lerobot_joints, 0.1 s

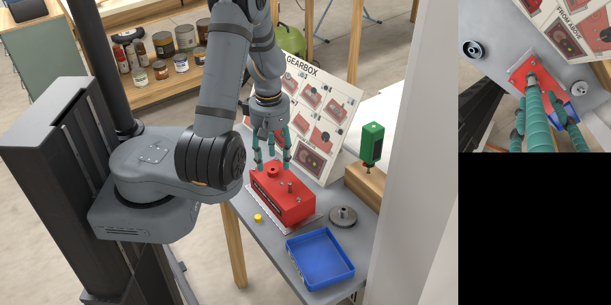R joints 14 -91 33 124 -8 27 -58, 283 264 984, 0 -1 -100, 79 62 0, 63. Torso joints 882. Base. Camera 392 -555 1722, -21 74 -64, 98 17 -11
{"j1.pos": 13.6, "j2.pos": -90.7, "j3.pos": 33.2, "j4.pos": 123.5, "j5.pos": -7.5, "j6.pos": 27.4, "j7.pos": -57.5, "grip.pos": 49, "t1.pos": 881.6, "forward.pos": 0.0, "left.pos": 0.0, "turn_left.pos": 0.0}

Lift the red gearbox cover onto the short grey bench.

{"j1.pos": 14.0, "j2.pos": -91.0, "j3.pos": 36.1, "j4.pos": 123.3, "j5.pos": -6.8, "j6.pos": 24.4, "j7.pos": -56.8, "grip.pos": 36, "t1.pos": 881.6, "forward.pos": -0.1, "left.pos": 0.1, "turn_left.pos": 0.0}
